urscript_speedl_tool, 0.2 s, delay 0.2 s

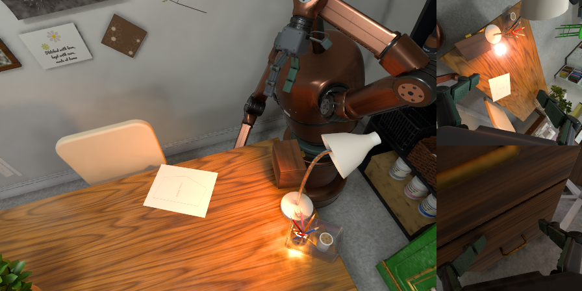R -76 1421 677, -6 60 -80, -100 1 8, 136. L 119 541 618, -33 85 -42, -50 -53 -69, 138. Camera 1754, -9 78 62, 99 11 0

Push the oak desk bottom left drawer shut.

speedl(in_tool([0.000, 0.000, 0.000, 0.00, 0.00, 0.00]), a=5) # right
rq_move(3) # right
speedl(in_tool([0.000, 0.000, 0.000, 0.00, 0.00, 0.00]), a=5) # left
rq_move(0) # left
